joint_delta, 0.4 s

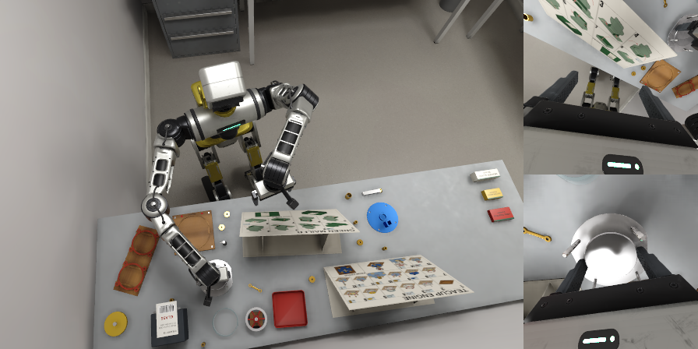R joints 93 31 -98 53 96 -86 36, 591 -274 67, 1 0 -100, -25 -97 0, 90. L joints 142 1 -123 57 -32 99 -135, 451 18 363, 0 0 -100, 0 -100 0, 110. Torso joints 348. Base. Camera 708 -150 1329, -33 16 -93, 40 92 2

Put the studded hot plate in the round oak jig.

R585684503824513447640490 L500500500502500499501500 B500500500
